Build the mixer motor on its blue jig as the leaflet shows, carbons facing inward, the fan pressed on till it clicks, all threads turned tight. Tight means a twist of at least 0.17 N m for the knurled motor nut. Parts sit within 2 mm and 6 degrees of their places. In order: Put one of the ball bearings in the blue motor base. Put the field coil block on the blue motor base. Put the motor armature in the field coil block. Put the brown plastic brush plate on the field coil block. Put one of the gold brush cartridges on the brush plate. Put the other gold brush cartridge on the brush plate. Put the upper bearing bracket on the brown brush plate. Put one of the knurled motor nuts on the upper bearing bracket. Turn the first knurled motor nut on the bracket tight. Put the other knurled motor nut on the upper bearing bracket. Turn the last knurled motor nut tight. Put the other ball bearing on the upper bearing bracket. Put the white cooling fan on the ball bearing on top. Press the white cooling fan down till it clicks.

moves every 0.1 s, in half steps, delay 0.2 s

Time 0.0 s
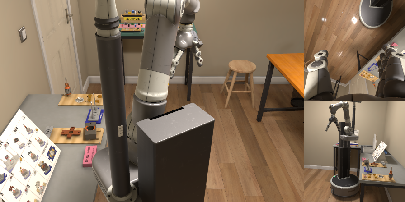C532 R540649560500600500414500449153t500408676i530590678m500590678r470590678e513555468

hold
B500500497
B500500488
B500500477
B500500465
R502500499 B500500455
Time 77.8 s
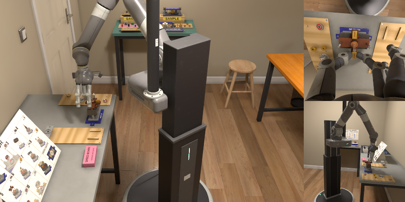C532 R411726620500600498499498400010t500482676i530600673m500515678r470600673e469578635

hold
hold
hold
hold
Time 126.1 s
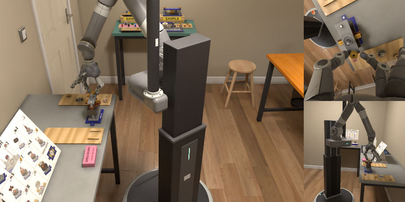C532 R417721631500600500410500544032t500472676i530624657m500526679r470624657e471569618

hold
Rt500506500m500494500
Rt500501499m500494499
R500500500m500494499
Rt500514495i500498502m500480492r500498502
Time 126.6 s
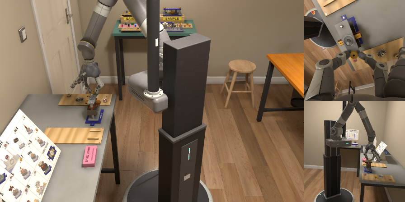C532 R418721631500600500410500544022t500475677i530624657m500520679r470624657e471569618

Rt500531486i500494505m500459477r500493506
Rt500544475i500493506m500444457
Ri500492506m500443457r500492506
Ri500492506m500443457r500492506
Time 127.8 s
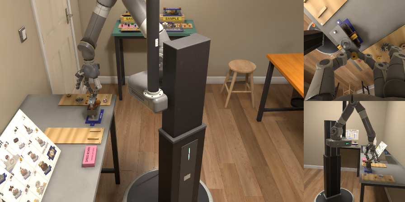C532 R417721631500600500426500568016t500479675i530600674m500518677r470601674e470569615

R505498506500512500500t500540477i500497501r500498501
R505498506502514499500
R505498506500514497500
hold
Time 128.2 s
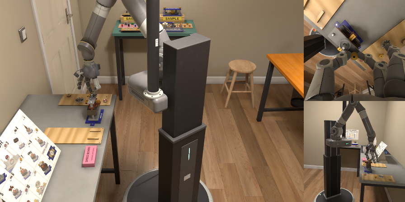C532 R417721631499600500434499575016t500479675i530595676m500518678r470598675e469569614

hold
R506498508500502500500
hold
hold
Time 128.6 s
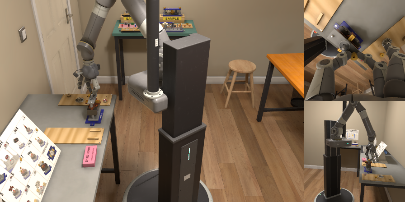C532 R416721630499600500435500576015t500479675i530595676m500517677r470598676e469569614

R505500503500500500500
hold
Rt500532480m500457466r500499500
Rt500532481
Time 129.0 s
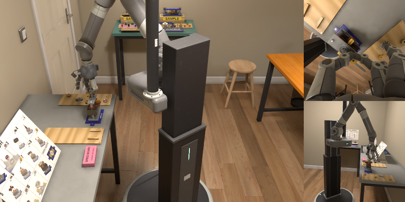C532 R414721628498600500435499576000t500488671i530595676m500504672r470598676e469569614

Rr500499500
Rm500457466r500499500
Rt500522488i500506497m500468478r500505497
Rt500500499i500519489m500496497r500517491
Rt500483503i500521487m500521505r500527483
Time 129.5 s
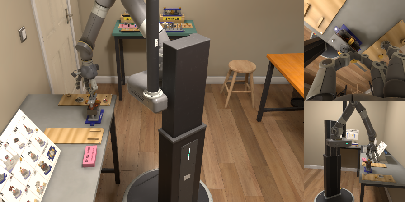C532 R414720628498600500435499576000t500488672i530598674m500505672r470599674e469569614

Rt500480504i500521486m500525506r500522484
Rt500480504i500515489m500527507r500510492
Rm500522504r500505496
Rt500496501m500506501r500503497
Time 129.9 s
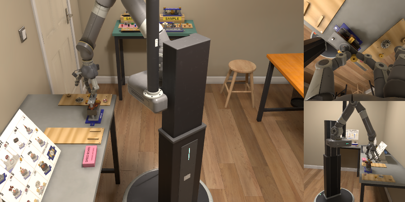C532 R417721631499600500435500576036t500470676i530623658m500529679r470620661e469569614

R498500494t500501500i500501499m500498500r500504496
Rm500495499
Rt500502500m500496499
Rt500502500
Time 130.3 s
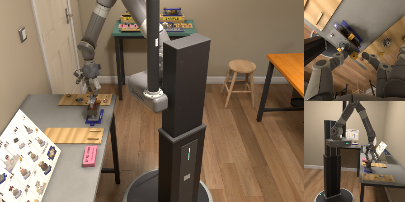C532 R417721631499600500435500576039t500469676i530625657m500531679r470624658e469569614

Rt500502500m500498500
R496500498t500503500
Rt500501500m500501500
R498490501500502500500t500498500m500503500
R502474506
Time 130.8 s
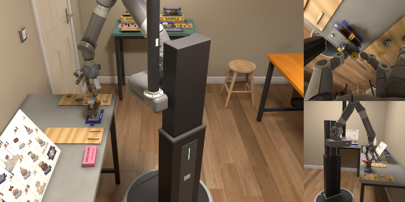C532 R417721631499600500435500576036t500470676i530625657m500529678r470624657e469569614

R503460513500496500500t500497500
R498452520500486500500
R487470536500470500500
R476500557500454500500
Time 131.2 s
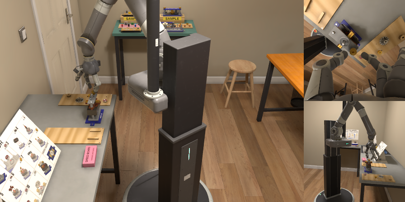C532 R417713633499600500431499573041t500467676i530625657m500531678r470624657e475566614

R471532569499442498500
R470550575500438500500
R470558575500438503500
R472560574500438503500
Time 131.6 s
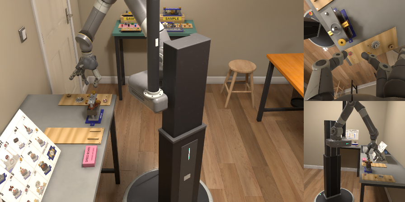C532 R410720650500600499406500533041t500467676i530625657m500531678r470624657e470572625

R472562574501438502500
R472564574502438503500
R474562564501446504500
R480556552501456504500
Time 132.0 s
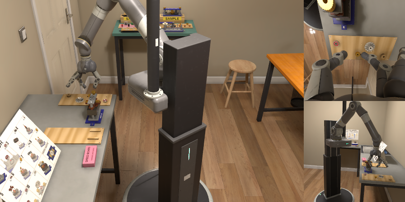C532 R404734666499600499401499486041t500467676i530625657m500531678r470624657e464586642

R487544536502470503500
R492532516501486502500
R497518505501494502500
R501508502
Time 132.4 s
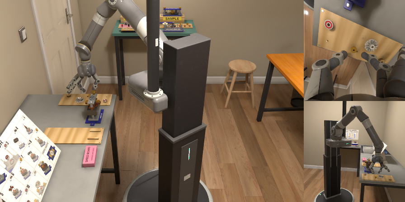C532 R401742672498600499405498468041t500467676i530625657m500531678r470624657e461597651

hold
hold
hold
Rt500502500m500499500
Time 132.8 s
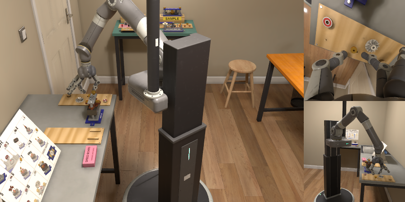C532 R401743672498600499406497467041t500467676i530625657m500531678r470624657e461597651

R500508500t500506500m500495500
R500518500
R500530500t500506500m500495500
R500538500t500506500m500495500
R500532500t500506500m500495500
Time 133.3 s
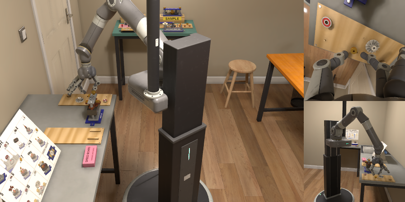C532 R401746673498600499406498467032t500472676i530625657m500527678r470624657e460600652

R500518500t500506500m500495500
R500508500t500500499m500495500
Rt500502499m500498499
Rt500504498i500497503m500494497r500497503
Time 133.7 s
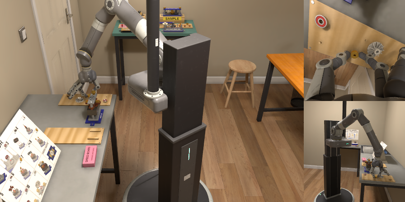C532 R401752672498600499406498467022t500477676i530625657m500522679r470624657e458603653

Rt500507498i500493506m500492497r500493506
Ri500493506r500493506
Ri500492506r500492506
Ri500492506r500492506
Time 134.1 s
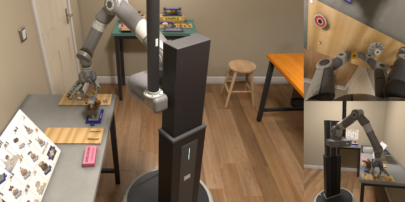C532 R401752672498600499406498467020t500478676i530619662m500521678r470619662e458603653

R500496500i500492506r500492506
R502484499i500492505r500492505
R502466499i500492505r500492505
R503436490500502500500i500492505r500492505
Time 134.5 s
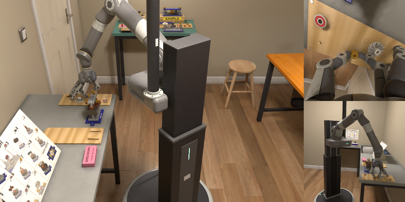C532 R401751672498600499406498467020t500478675i530612667m500521678r470611668e458602653

R505412481i500492505r500492505
R509400460500506500500
R517402438499510498500
R522414419499514498500
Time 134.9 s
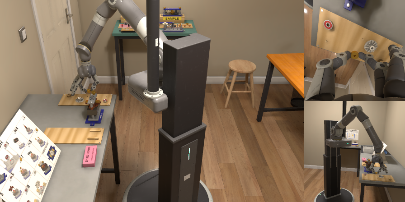C532 R402736669497600499405497468020t500478675i530602673m500521678r470601674e465589646

R524430405499516498500
R526446395499516498500
R528458391500518497500
R529464388499518498500
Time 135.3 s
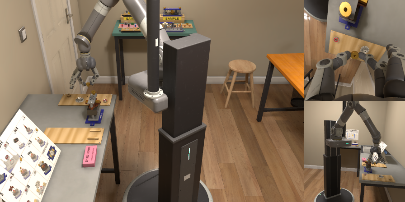C532 R408717647497600500402497480020t500478675i530600675m500521678r470599675e473573631

R529466388499518498500
R530476390499518498500
R526490395499516498500
R519514421499512498500
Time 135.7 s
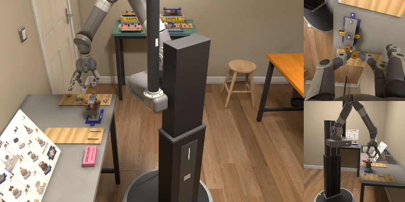C532 R413710626497600501400497493020t500478675i530600675m500521678r470599675e478564616

R513534449499508498500
R507534477
R504524492
R500512500498500501500
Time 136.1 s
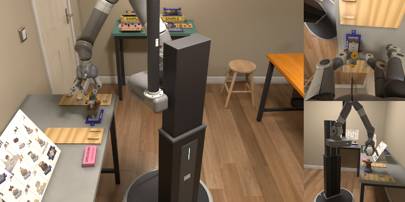C532 R417715610498600501400498501020t500478675i530600675m500521678r470599675e475565610

hold
hold
hold
hold
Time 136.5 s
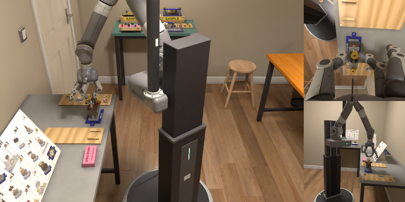C532 R417717610498600500400498501020t500478675i530600675m500521678r470599675e474566611

R502502499
R503504500
R503506500
R502508499498500501500
R500508500
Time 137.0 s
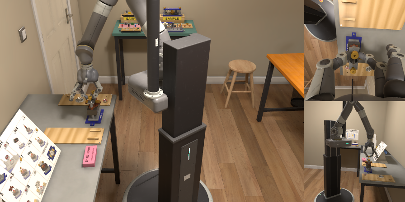C532 R418718610498600500400498501020t500478675i530600675m500521678r470599675e474566611

R501510502
R500510500
R500508500
R500504500
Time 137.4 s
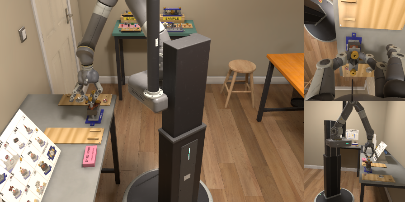C532 R418720610497600499400497501020t500478675i530600675m500521678r470599675e472567612

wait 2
R500502500t500503499m500495498
Rt500501500m500499500
Rt500499500m500501500
Rt500497500m500503500
Rt500496500m500504500
Rt500494500i500505497m500505500r500505497
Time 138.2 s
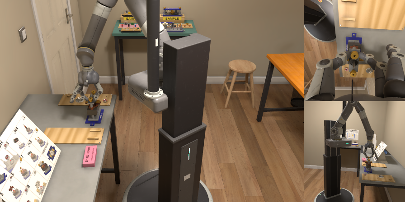C532 R418720610497600499400497501024t500476676i530600675m500523678r470599675e472567612

Ri500514491m500503500r500514491
Ri500515490m500502500r500515490
Ri500515490r500516489
Ri500513490r500513490
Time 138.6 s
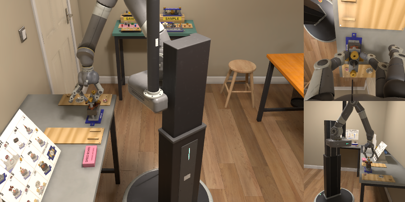C532 R418720610497600499400497501033t500471676i530613666m500527678r470612667e472567612

R499500496r500509493
R499498486500500497500i500504496r500505495
R500498477502500496500i500505496
R499498476502500496500r500502498
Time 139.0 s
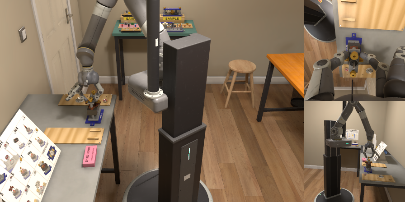C532 R418720608498600499400498501034t500471676i530621661m500527678r470623659e471567611

R499498480
R500498490i500501499
hold
R500500500
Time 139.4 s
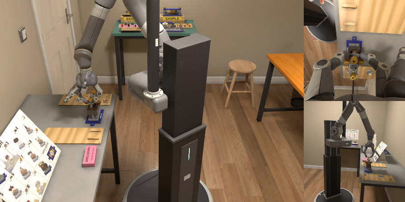C532 R417720604500600500400500501034t500471676i530625657m500527678r470625656e470567609

hold
R503500500t500505500m500495500
R507500502
R514500504t500505500
R522500505t500501500
R519500508t500504499i500497503m500494498r500496504
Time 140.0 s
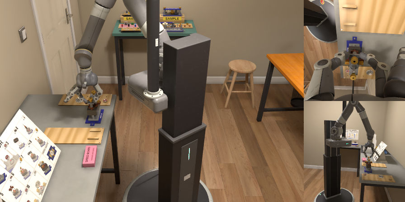C532 R419720605500600500400500501025t500475676i530625657m500523678r470625656e471567609

R500500516t500501500i500500499m500499500r500500501
R487500526t500503499i500499501m500494498r500498502
R491500537t500505499i500495504m500490497r500495504
R508500539i500493506r500491507
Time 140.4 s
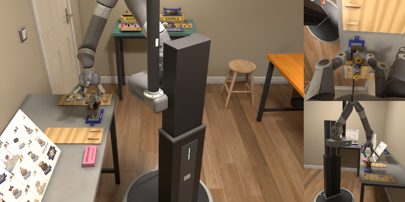C532 R419720607499600500400499501024t500477675i530622660m500524678r470624658e472567610

R527500534t500503499i500491507r500491507
R519500523i500493505r500494504
R473502508i500494504r500498502
R447502494t500502500i500495503m500491498
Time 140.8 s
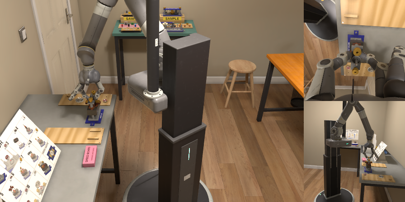C532 R421720614499600500400499502020t500481674i530613667m500524678r470610669e473566614

R472500484t500496502i500511492m500504502r500515489
R503498475r500513490
R505498461
R490500459i500505496r500505496
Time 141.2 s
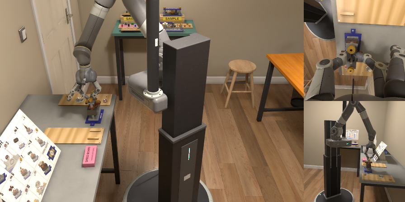C532 R416720613500600500400500501020t500475677i530618663m500518677r470617664e470568613

R474500464i500505496r500505496
R484500477t500506498i500505496r500505496
R529500492t500508497i500503497r500504496
R553500506t500508497
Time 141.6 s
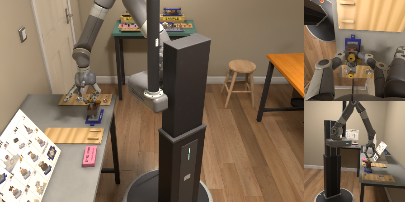C532 R414720605500600500400500501025t500473677i530622659m500520678r470622660e468569609

R528498516t500503499
R496500524t500500501
R493502533t500498501m500495499
R509500537m500494499
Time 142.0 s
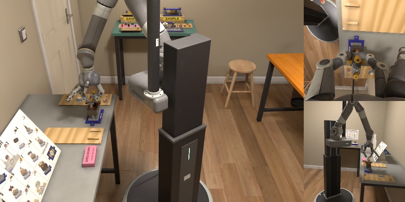C532 R420720607499600500400499501023t500479675i530624657m500525679r470624657e472567610

R527500534m500493498
R517500525m500490497
R470502511m500488496
R445500495m500489497
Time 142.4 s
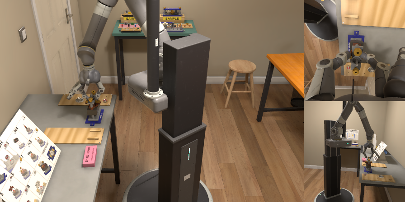C532 R421720614499600500400499502025t500477676i530624657m500525679r470625657e473566614

R472500484m500498499
R506500475m500503501
R505500465t500504499
R491500463m500503501
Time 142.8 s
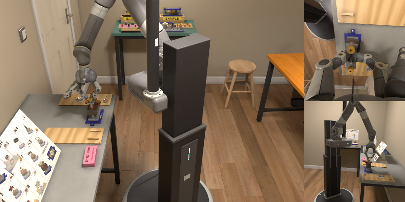C532 R416720612500600500400500501020t500474677i530624657m500517677r470625657e470568613

R475500466t500506499
R483498475t500507498
R528498490t500509497
R553500506t500509497
